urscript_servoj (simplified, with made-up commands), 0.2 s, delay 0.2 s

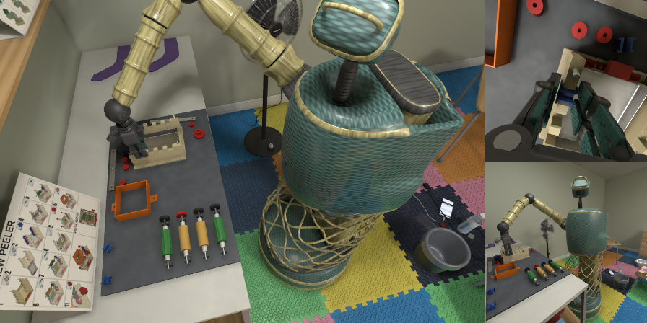R joints 135 27 23 104 -48 -50 34, 741 -242 102, -3 1 -100, 3 -100 -1, 27. Torso joints 554. Base. Camera 434 568 1012, -9 -58 -81, -98 20 -4
servoj([2.3547, 0.4758, 0.4097, 1.8078, -0.8428, -0.8740, 0.5889])
rq_move(193)
set_torso([0.554])
set_base([0.000, 0.000, 0.0000])

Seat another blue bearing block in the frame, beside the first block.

servoj([2.3603, 0.4764, 0.4102, 1.8082, -0.8393, -0.8791, 0.5872])
rq_move(176)
set_base([0.000, 0.000, -0.0003])
